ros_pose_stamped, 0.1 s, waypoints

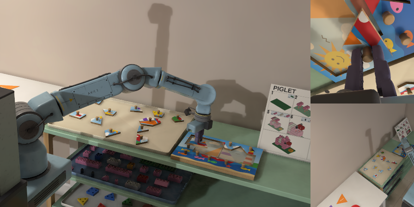R 573 -479 74, -1 1 -100, -94 34 1, 13. Base. Camera -910 -811 859, 86 31 -39, 37 -93 7
pose: {position: {x: 0.5733, y: -0.4791, z: 0.0739}, orientation: {x: 0.575, y: -0.818, z: -0.007, w: 0.001}}
gripper: {position: 0.0132}
base: {forward: 0.0000, left: 0.0000, turn_left: 0.000}

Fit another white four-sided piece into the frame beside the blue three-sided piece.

pose: {position: {x: 0.5746, y: -0.4981, z: 0.0693}, orientation: {x: 0.559, y: -0.829, z: -0.004, w: -0.001}}
gripper: {position: 0.0102}
base: {forward: 0.0000, left: -0.0005, turn_left: 0.000}
